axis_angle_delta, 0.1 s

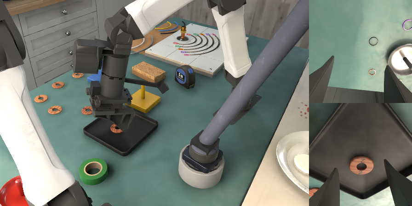R 239 23 31, 9 17 -98, -89 46 0, 67. L 397 295 117, -2 -3 -100, -6 100 -3, 75. Camera -198 400 505, 53 -61 -59, -74 -67 3

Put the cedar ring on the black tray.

right position: -0.2 -0.3 3.4; rotation: 0.80 -0.59 0.08 0.6; gripper: 7.5
left position: 0.0 0.0 0.0
